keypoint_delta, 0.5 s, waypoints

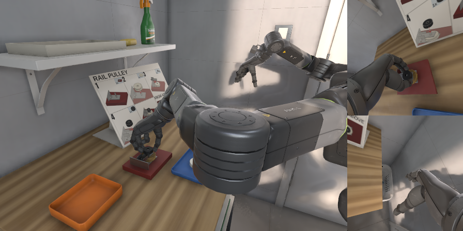R 365 235 992, 0 100 0, -52 0 86, 96, tips 15 -12 123, 21 106 124, 4 106 125, -13 107 122, -28 104 102. L -82 357 566, 0 100 0, 99 0 -15, 28, tips 19 -26 124, 24 -68 125, 6 -68 125, -10 -43 56, -22 -42 51. Base. Camera 419, 0 39 92, 100 0 0

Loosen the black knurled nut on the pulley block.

R500500500 L500491499492501458509501542t497508500i500493500m500493500r500502507l500501506 B500500500
